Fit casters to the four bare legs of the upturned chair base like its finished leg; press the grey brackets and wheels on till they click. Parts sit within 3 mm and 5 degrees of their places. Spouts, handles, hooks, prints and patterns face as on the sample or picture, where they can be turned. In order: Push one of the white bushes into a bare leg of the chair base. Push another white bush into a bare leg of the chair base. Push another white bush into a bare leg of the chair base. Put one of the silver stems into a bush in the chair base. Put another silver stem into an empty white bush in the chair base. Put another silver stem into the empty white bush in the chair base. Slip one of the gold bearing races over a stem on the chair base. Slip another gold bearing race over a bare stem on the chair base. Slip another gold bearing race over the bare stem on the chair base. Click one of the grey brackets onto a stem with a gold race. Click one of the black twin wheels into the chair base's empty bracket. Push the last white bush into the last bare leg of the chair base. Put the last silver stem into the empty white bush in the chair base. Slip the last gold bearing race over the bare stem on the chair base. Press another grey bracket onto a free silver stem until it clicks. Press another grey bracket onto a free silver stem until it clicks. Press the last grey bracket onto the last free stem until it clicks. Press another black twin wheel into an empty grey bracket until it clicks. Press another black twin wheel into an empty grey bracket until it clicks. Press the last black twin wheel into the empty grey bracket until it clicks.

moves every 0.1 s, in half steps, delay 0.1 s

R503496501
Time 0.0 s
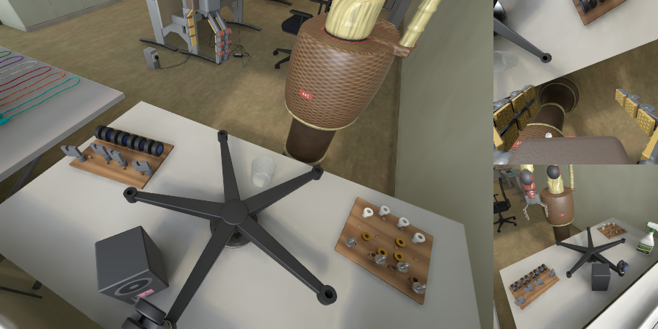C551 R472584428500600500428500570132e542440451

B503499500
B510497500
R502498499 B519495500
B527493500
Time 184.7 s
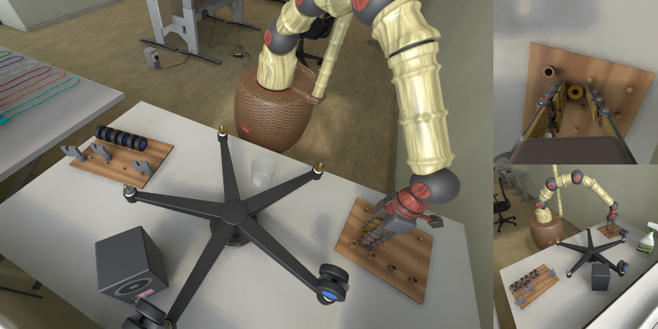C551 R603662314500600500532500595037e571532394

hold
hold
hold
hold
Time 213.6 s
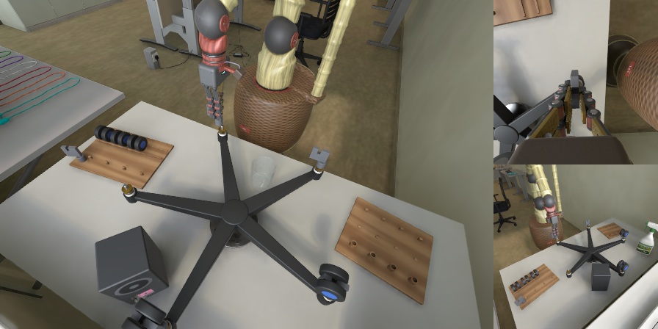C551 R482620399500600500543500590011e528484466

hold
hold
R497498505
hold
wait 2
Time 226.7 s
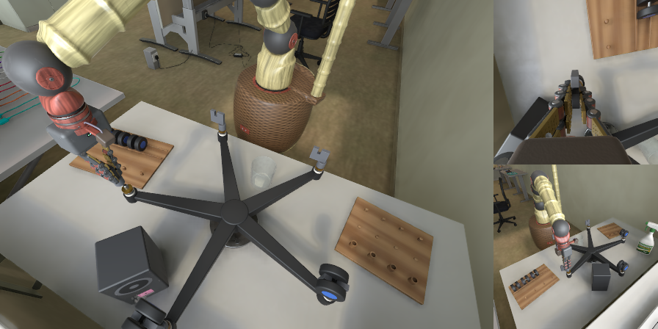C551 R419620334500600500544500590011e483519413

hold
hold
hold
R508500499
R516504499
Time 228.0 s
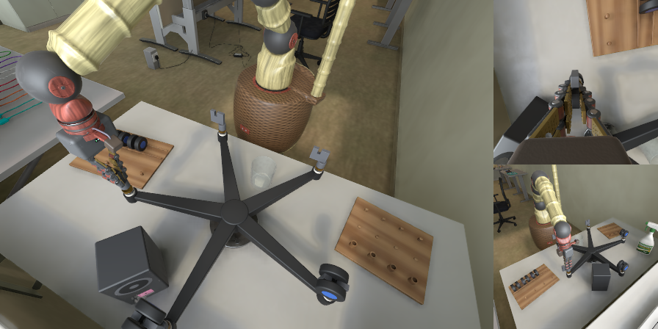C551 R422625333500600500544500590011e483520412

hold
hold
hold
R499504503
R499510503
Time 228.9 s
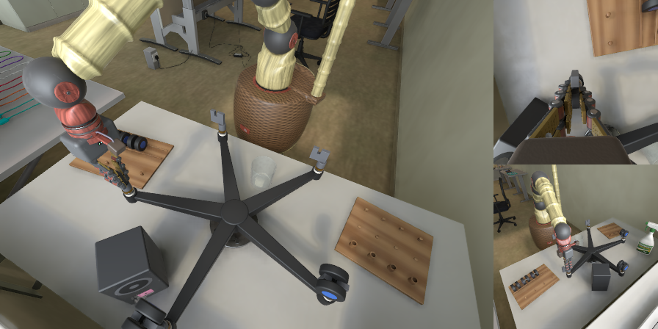C551 R422626334500600499544501590011e483521412

R504530507
R505536509
R506540511
R506544511
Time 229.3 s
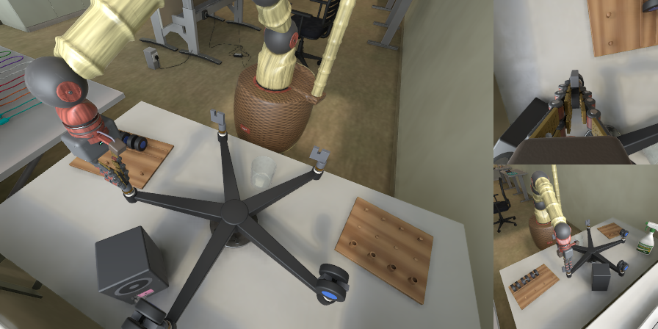C551 R422627334499600498544502590012e483521411

hold
hold
R504520507504498499511
R501502504
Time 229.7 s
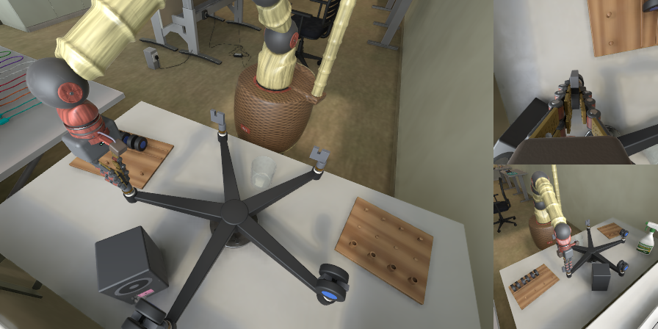C551 R422627333499600499544501590011e483521411

R501498502
hold
hold
hold
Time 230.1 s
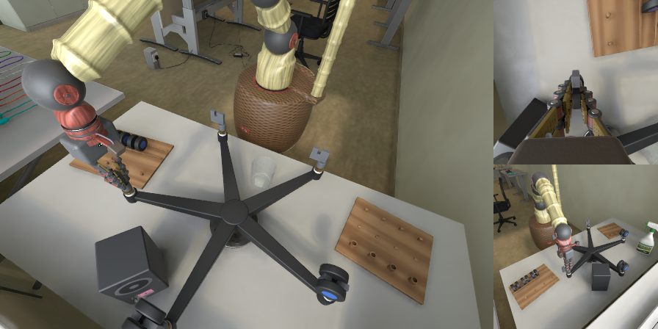C551 R422627333500600500543500590020e483521411

hold
hold
hold
hold
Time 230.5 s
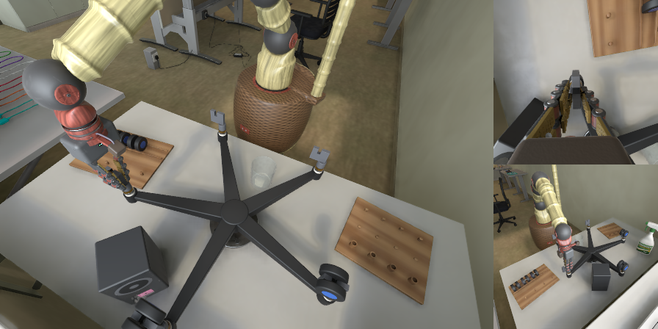C551 R422627333499600500543500590021e483521411

R501480504500500500537
R501458504
R501434502
R501430504
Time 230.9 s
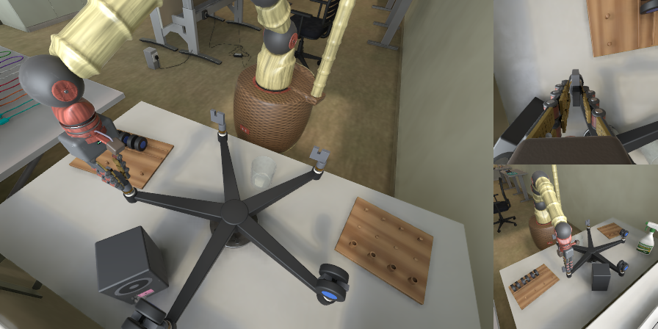C551 R422622333499600500543500590022e484518413

R498444507499498498500
R496466512499494498500
R492480526500484500500
R490480539500472500500
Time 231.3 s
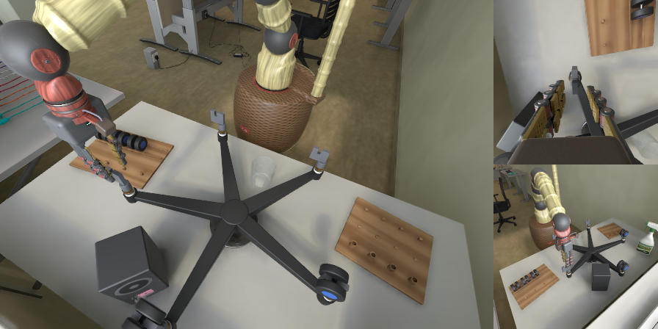C551 R421613335500600500540500591049e485515415

R486482558500460500500
R480488572500450500500
R475500582500442500500
R476512584500438500500
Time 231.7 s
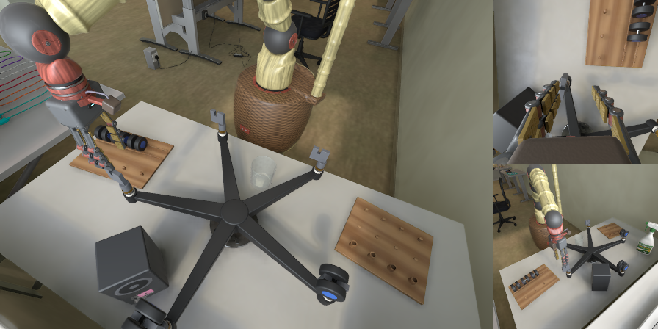C551 R418610346500600500511500599059e485509423

R476526584502438499500
R476536584500440500500
R476546584500440500500
R476550586500438500500
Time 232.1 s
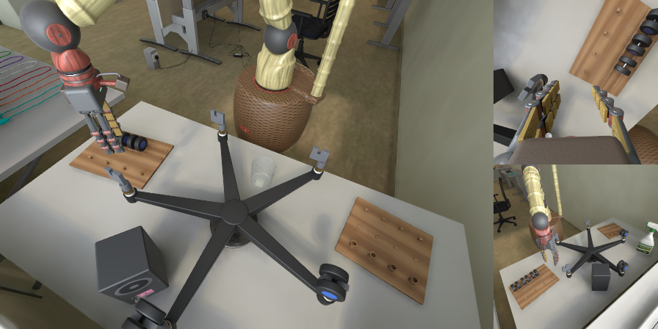C551 R412618365500600499464501593059e484507431

R476552584502438499500
R476554584502438499500
R476556584500438500500
R476554584499438503500
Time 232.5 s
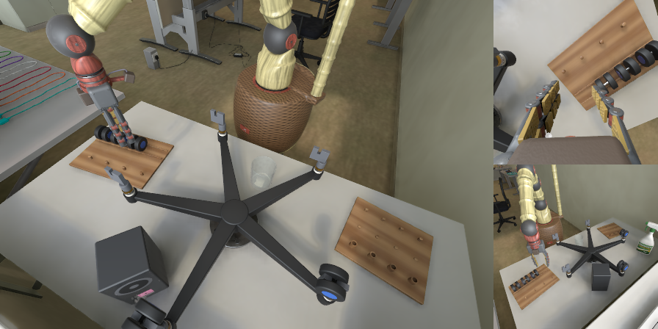C551 R407628380501600500431500573059e480508437

R479556581501442502500
R480556572501448502500
R485554556500458500500
R488544540500470500500
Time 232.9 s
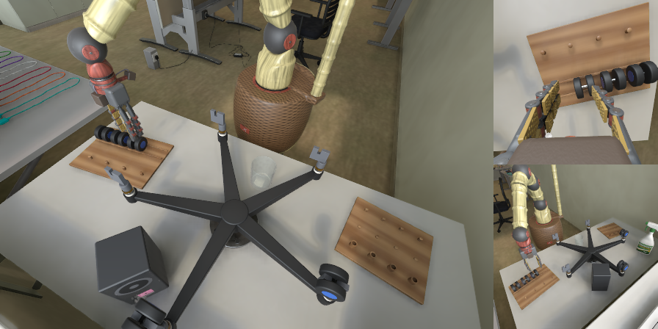C551 R403640395500600499409500541059e475510441

R496530525503482501500
R499518511
R503506503501498502500
hold
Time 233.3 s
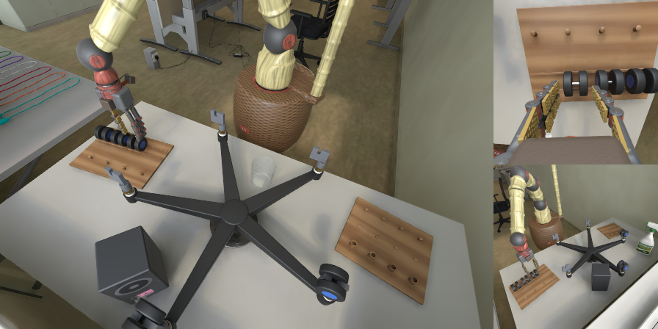C551 R401647399500600500405500530059e473512441

hold
hold
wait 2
R502496499
R503496497
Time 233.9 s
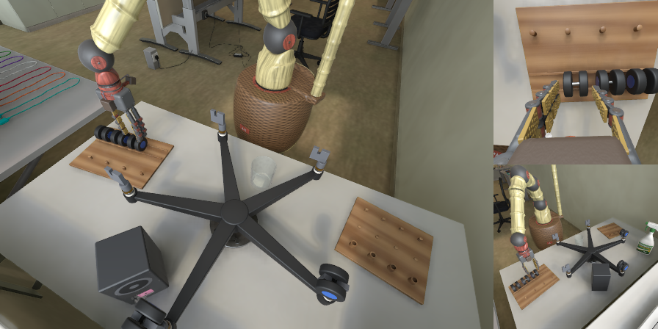C551 R402647399500600500405500530059e473512442

hold
hold
hold
R501504502
R501514504
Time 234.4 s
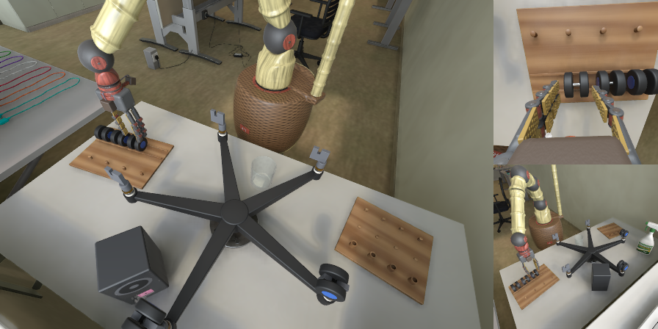C551 R402647399500600500405500530059e473513441

R501526504
R503534503
R503530501
R503518501
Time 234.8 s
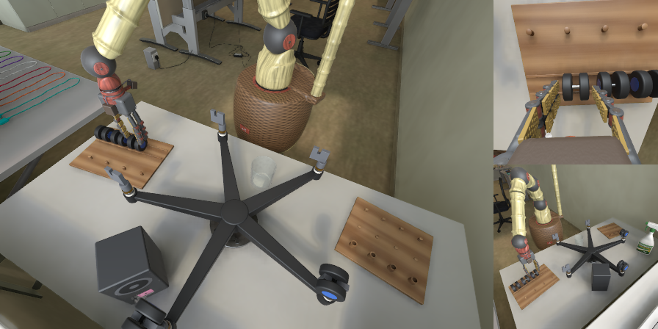C551 R402653399500600500405500530059e470516440

hold
hold
hold
R503498501500500500460
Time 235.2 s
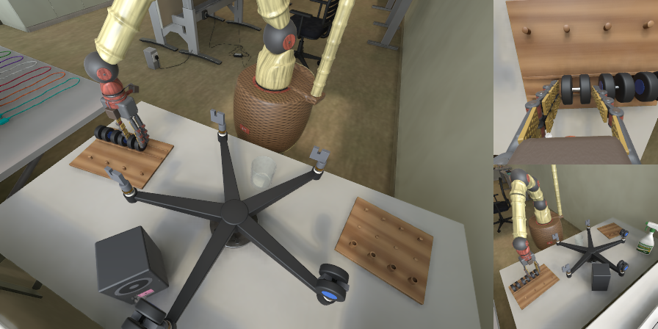C551 R402654399500600500405500530059e470516440

R502498499500500500460
R502498499500500500460
hold
R501496502500500500460
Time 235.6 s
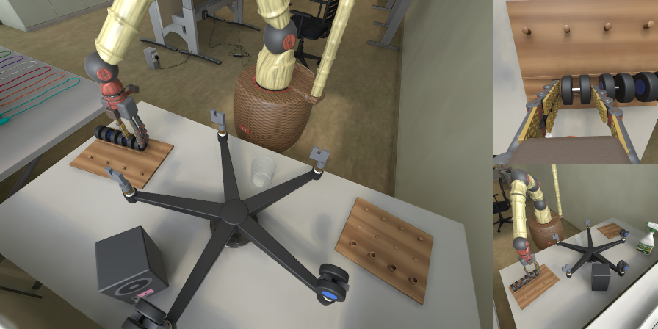C551 R402655399500600500405500530051e470516440

R501496502500500500490
R503496501500500500490
R503496501500500500490
hold
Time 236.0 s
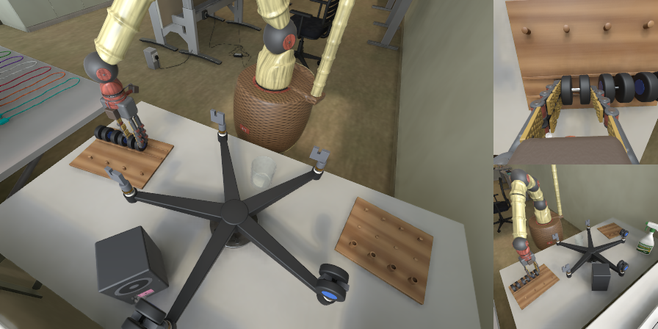C551 R402655399500600500405500530049e470516440

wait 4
R503474501
R503456501
R508452499498496501500
R517464501500492500500
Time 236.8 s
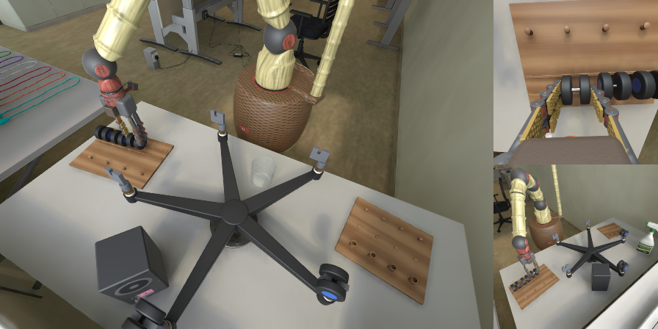C551 R402650399500600500405500530049e473513441

R534460501500484500500
R551446500500474500500
R574430500500464500500
R589420502502456499500
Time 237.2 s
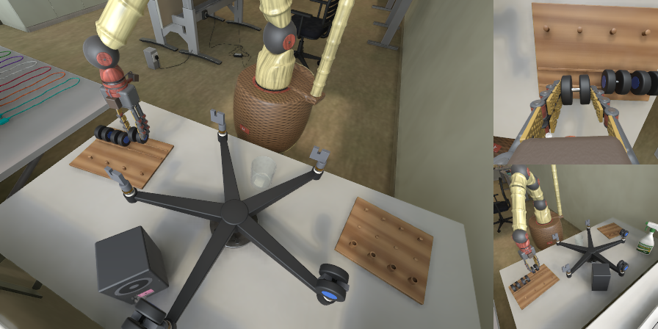C551 R411639399499600500401499513049e482505444

R598416503501452497500
R599418500501450497500
R599420500499450498500
R599420500499448498500
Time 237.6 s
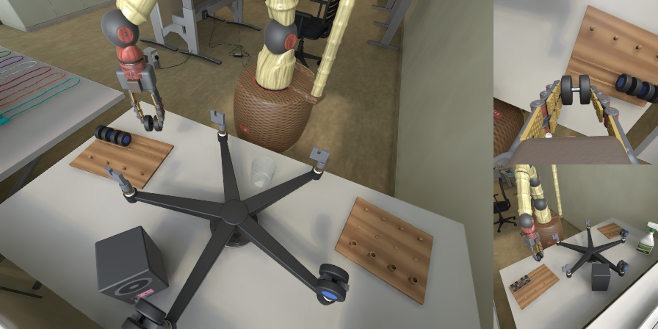C551 R429625399499600500401499483049e500493451

R602418502501448497500
R602420503501448497500
R604428503501448497500
R606436502499446498500
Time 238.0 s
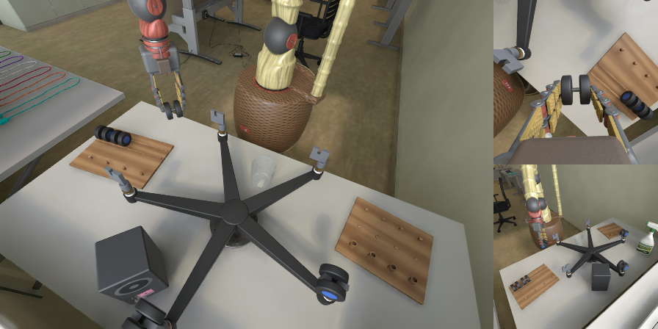C551 R449609399499600500414499449049e518485461

R608448502501444497500
R608460502501442497500
R598480503501448496500
R583498502499456496500
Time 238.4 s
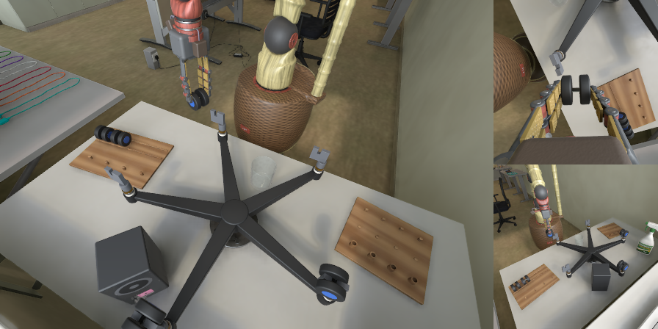C551 R472600399498600500440499420049e531482472

R558514502499470498500
R537522502499482498500
R518520502499492498500
R506516504
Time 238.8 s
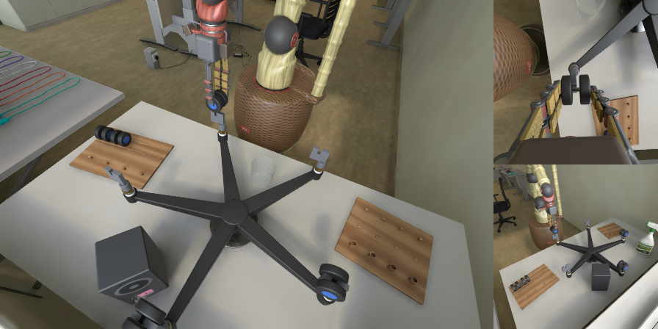C551 R482604399500600500456500410049e534482474

hold
R499500503
hold
hold
hold
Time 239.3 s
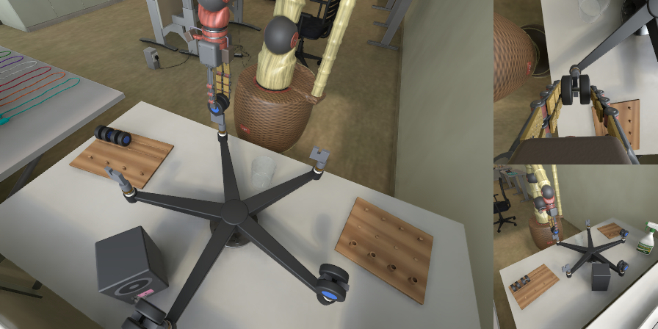C551 R483606399500600500456500410049e533482473

hold
R499498504
hold
hold
R499496503
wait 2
R494506508
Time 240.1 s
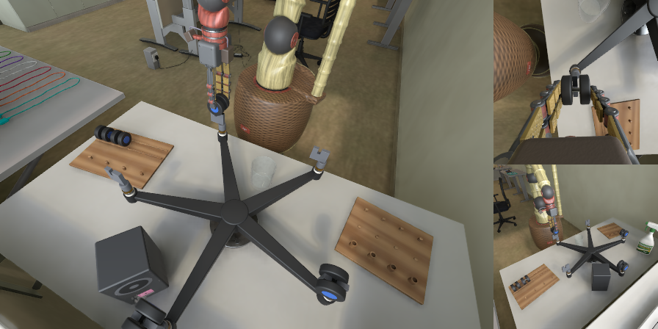C551 R482606400500600500456500410049e533482473

R489514512
R489522512
R492522507
R496520506
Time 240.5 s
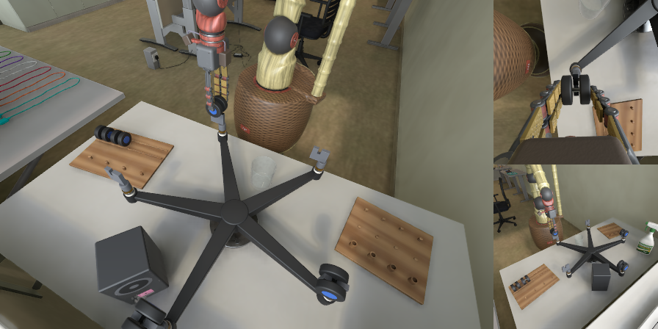C551 R480610401500600500456500410049e531483471

R499518504
R501516504
R501514504
R499514504
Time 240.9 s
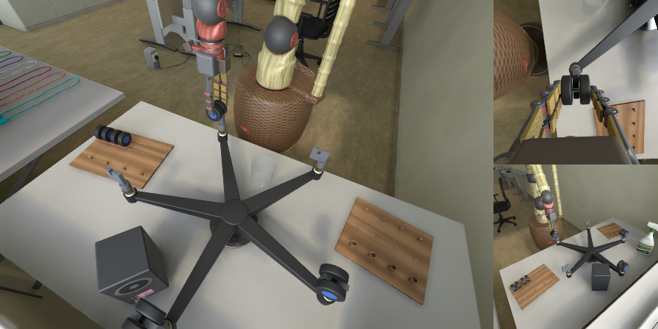C551 R480614401500600500456500410049e530483469

R499514503
R501514502
R501512504
R502512506
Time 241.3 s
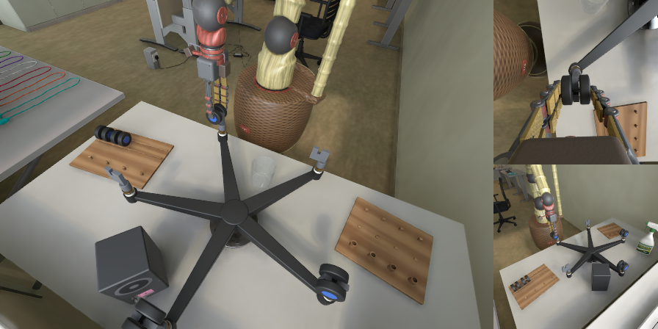C551 R480617401500600500456500410049e529484468

R503514508
R503518508
R505522509
hold
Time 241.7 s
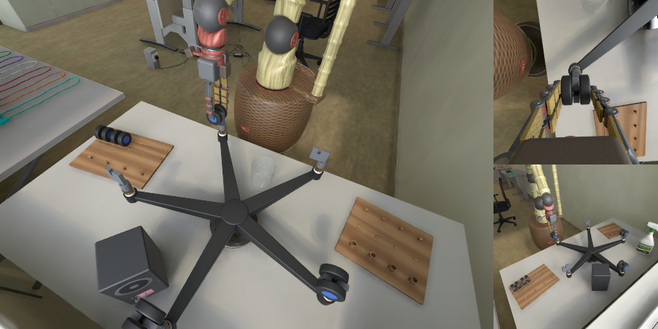C551 R480618401499600499456499410050e529484468

hold
hold
R502506506501500497510
R501498504501500497506
hold
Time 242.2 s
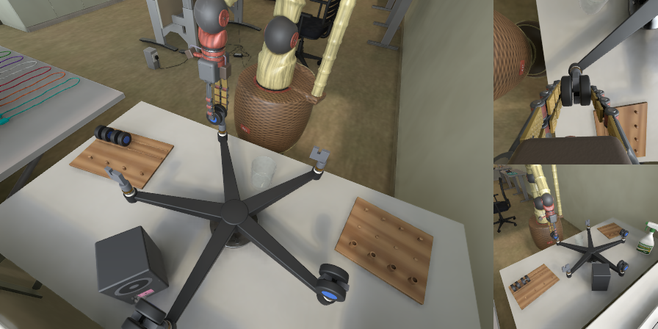C551 R480618401500600499456499410049e529484468

R501492504
R499468504
R498444501
R498452501
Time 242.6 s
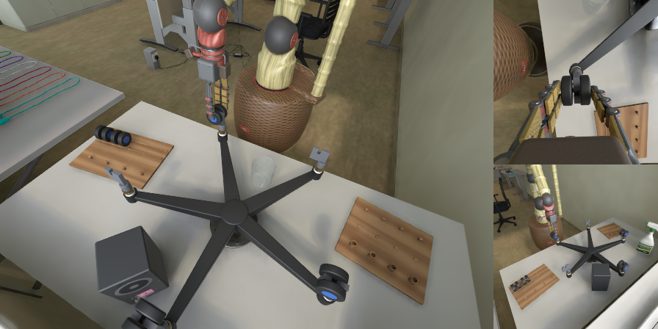C551 R480615401500600499456500410056e531483470

R499478503
hold
R499500503500500500460
R501498504500500500460
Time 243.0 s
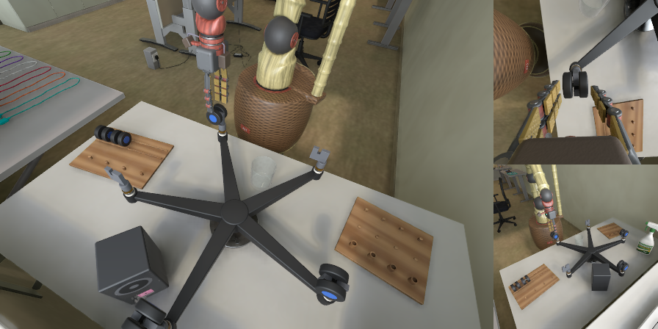C551 R480611401500600500456500410056e531483471

R501498504500500500460
hold
R499498503500500500460
R499496503500500500460
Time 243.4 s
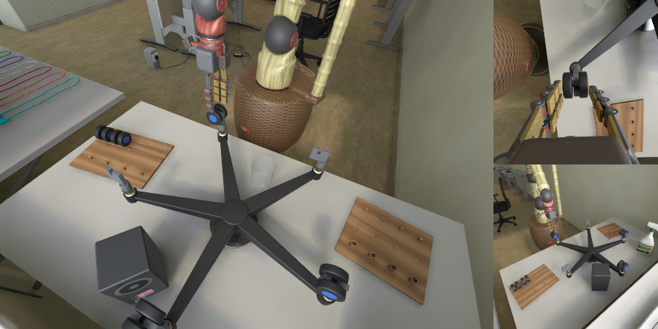C551 R480611401500600500456500410041e531483471

R499496503500500500463
hold
R501498504
hold
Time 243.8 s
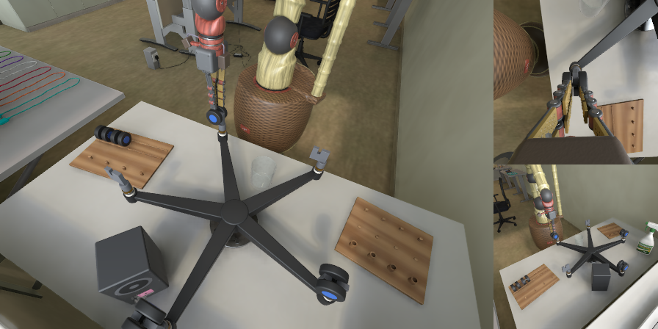C551 R480611401500600500456500410006e531483471

hold
hold
R499500503
R501510504
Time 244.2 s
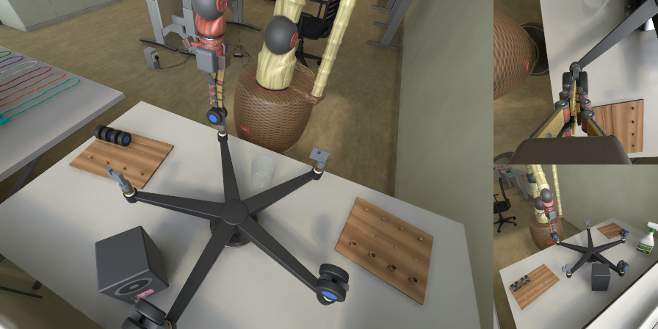C551 R480611401500600500456500410000e531483471

R502520506
R503522508
R503520508
R504528507
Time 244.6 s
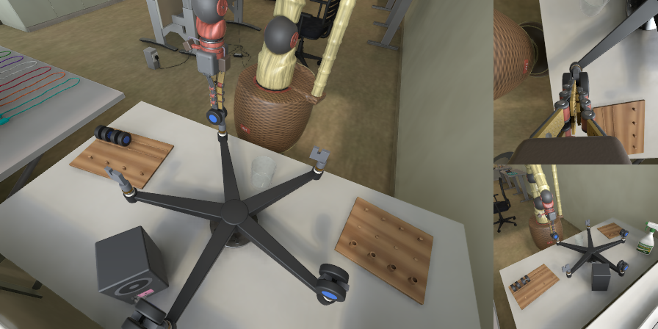C551 R480613402500600499456499410000e531483470

R507534508
R508538510
R508542510
hold
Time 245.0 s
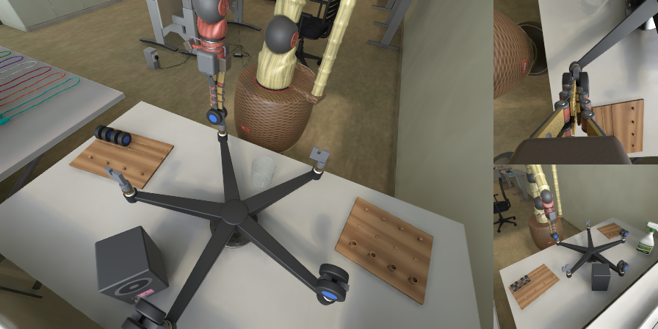C551 R480613402499600499456498410000e531483470

hold
R504510505503500497540
R499480503503500497540
R496466501501500497540
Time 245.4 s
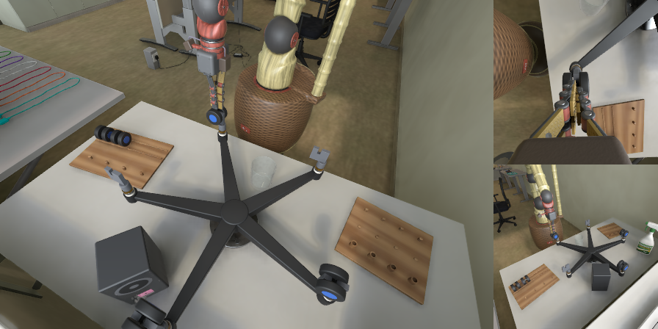C551 R480612401500600501456501410000e531483470

R491460503498504501540
R475470508498512501540
R451478506500522500540
R421492503500532500540
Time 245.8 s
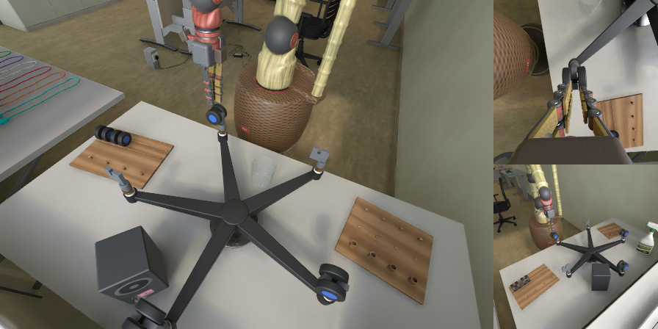C551 R475606402500600500450500414023e531482471

R398508503500542500536
R382522506500550500500
R378532507501554502500
R377542510501554502500
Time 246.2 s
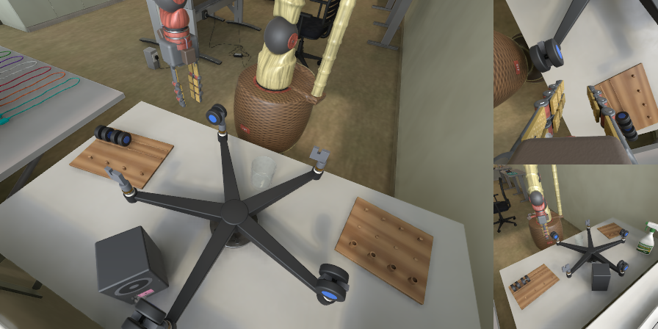C551 R452610402501600500424501435048e517485461

R379546509501554502500
R380550509501552502500
R380552507501552504500
R380554507499552504500
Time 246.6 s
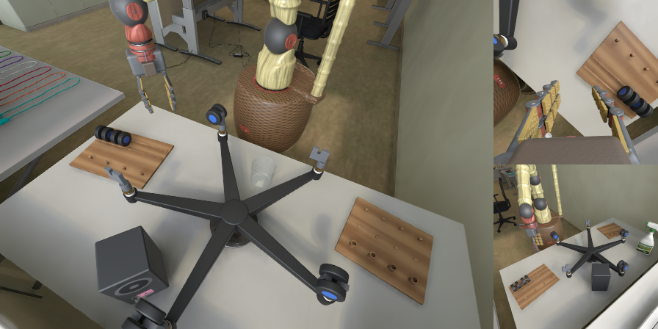C551 R428620403502600500406502466059e498493453

R379554505499552504500
R382556506499552504500
R384558505501550504500
R390560505501548502500
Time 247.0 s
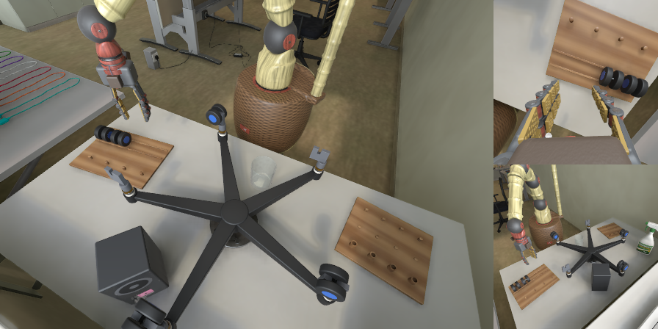C551 R403632404501600500400501502059e479505447

R400558504499544503500
R419554504499536504500
R442546503499526504500
R468532500501516504500
